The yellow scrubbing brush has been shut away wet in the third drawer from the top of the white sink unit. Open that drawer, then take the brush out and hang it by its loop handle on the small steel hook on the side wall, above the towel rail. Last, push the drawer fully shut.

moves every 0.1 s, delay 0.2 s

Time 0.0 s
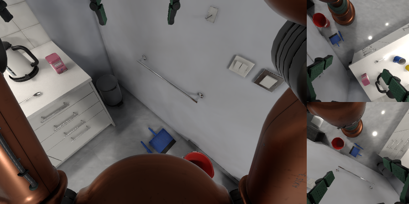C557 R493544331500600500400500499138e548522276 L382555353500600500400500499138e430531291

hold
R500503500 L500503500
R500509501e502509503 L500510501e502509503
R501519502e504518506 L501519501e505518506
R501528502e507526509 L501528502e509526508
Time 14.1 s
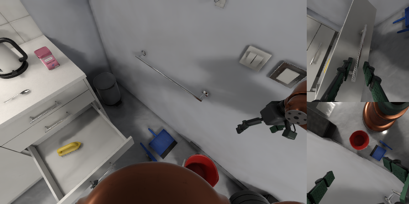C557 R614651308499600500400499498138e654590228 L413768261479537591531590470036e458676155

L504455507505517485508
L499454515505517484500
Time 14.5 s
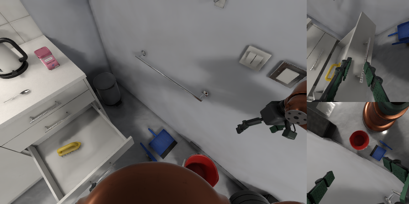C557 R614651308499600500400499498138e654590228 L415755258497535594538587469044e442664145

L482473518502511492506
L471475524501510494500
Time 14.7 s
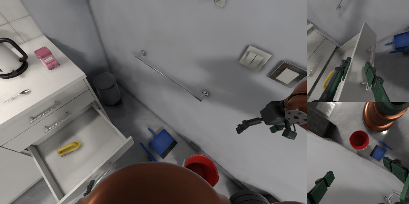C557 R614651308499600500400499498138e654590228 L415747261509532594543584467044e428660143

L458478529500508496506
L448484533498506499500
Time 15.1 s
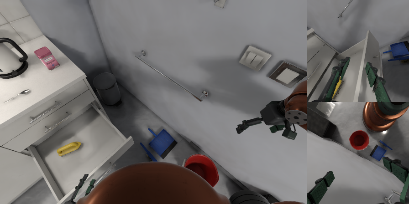C557 R614651308499600500400499498138e654590228 L406738268523530593545581463054e405655147

L438504532494499506500
L438509531494497508500
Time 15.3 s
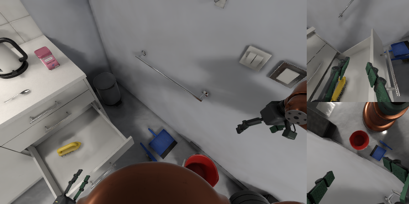C557 R614651308499600500400499498138e654590228 L397736274526531591544581460054e395654152

L437512530494495510500
L437515529494494510500
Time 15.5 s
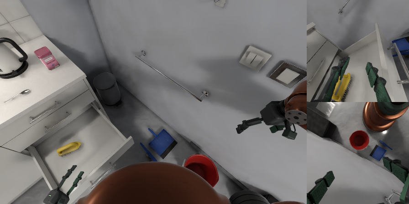C557 R614651308499600500400499498138e654590228 L386737279525535590541580457054e388654157

L437517528493493511500
L437519527493493512500
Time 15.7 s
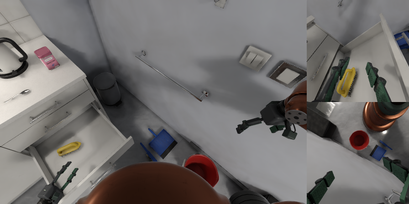C557 R614651308499600500400499498138e654590228 L376739285521539589538581455054e383655162

L441518525493493512500
L448517521493493511500
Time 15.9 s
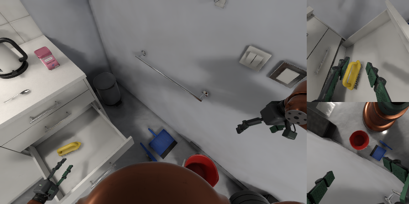C557 R614651308499600500400499498138e654590228 L365742289516544589535581454054e379656167

L462512515495495508500
L478507508
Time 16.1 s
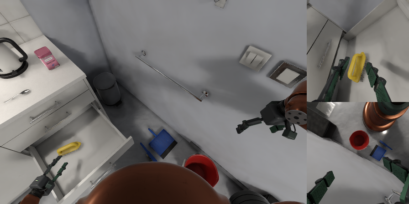C557 R614650308499600500400499498138e654590228 L354745294509548587531582452054e376658172

hold
hold
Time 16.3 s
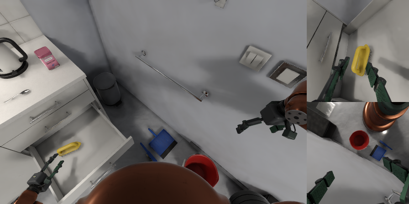C557 R614650308499600500400499498138e654590228 L347747297504551586528582450054e374660176

hold
hold
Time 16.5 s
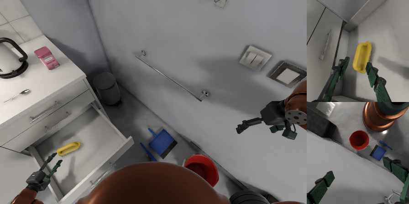C557 R614650308499600500400499498138e654590228 L345748298502552585527582450054e373660177

L500507512500499500496
L500515523500500500491
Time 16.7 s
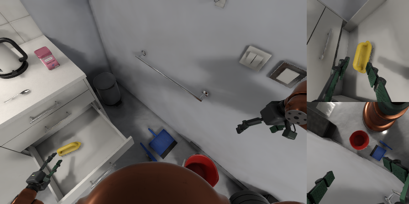C557 R614651308499600500400499498138e654590228 L344748298502552585527582449054e373660177

L500521534
L500522536499500500493
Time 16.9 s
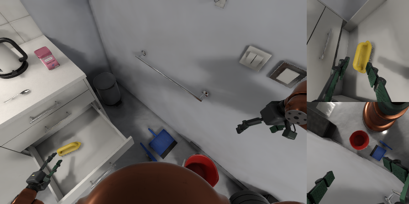C557 R614651308499600500400499498138e654590228 L344748299502552585527582450054e374661178

L500520534
L500518530
